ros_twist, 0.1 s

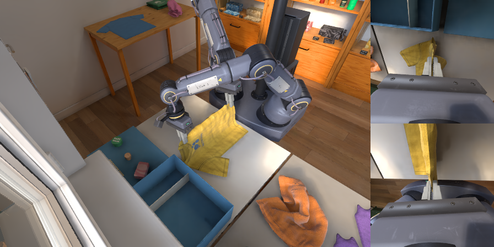R 242 0 124, 0 23 -97, 0 -97 -23, 4. L 540 -1 124, 0 23 -97, 0 -97 -23, 4. Base. Camera 899 440 814, -45 -53 -72, -72 69 -6

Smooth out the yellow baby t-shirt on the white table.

right_twist: {linear: {x: 0.007, y: 0.060, z: 0.042}, angular: {x: 0.21, y: 0.01, z: 0.00}}
right_gripper: {position: 0.003}
left_twist: {linear: {x: 0.000, y: 0.057, z: 0.034}, angular: {x: 0.16, y: 0.04, z: 0.00}}
left_gripper: {position: 0.001}
cmd_vel: {linear: {x: 0.000, y: 0.000}, angular: {z: 0.00}}
